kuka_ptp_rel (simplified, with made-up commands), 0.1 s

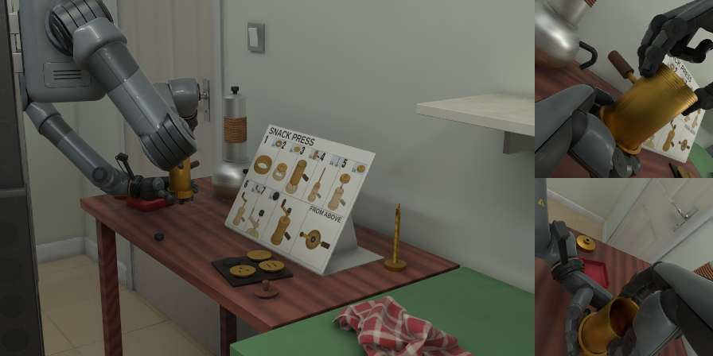R joints 27 33 -70 128 33 -64 6, 319 97 171, 0 1 -100, 15 99 1, 49, tips 13 13 123, 26 77 125, 6 78 125, -14 43 56. L joints -27 40 -49 105 38 30 58, 322 79 79, 32 -94 -14, -95 -33 1, 36, tips 16 -18 123, 27 -83 124, 6 -59 122, -13 -41 57. Torso joints 777. Base. Camera -4 -1684 616, 29 92 -27, 95 -30 0

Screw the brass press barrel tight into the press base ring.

R: PTP_REL {A1 -0.35, A2 -0.13, A3 0.04, A4 0.07, A5 -0.70, A6 -0.27, A7 0.82}
R: GRIP(33.9)
R: SET_thumb({thumb_x 0.8, thumb_y 0.8, thumb_z -1.0})
L: GRIP(21.9)
